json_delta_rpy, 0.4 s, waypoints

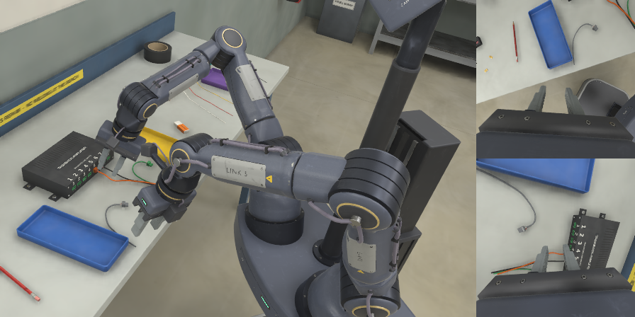R 455 -365 83, 30 -13 -95, 81 -49 32, 29. L 435 -63 163, 29 -21 -93, -91 -37 -20, 39. Camera 626 579 854, -40 -70 -59, -91 39 16

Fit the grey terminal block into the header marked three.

{"right": {"position": {"x": -4.6, "y": 19.7, "z": -2.5}, "rotation": {"roll": -2.4, "pitch": 10.4, "yaw": 32.0}}, "left": {"position": {"x": 0.2, "y": 0.0, "z": -0.1}}}
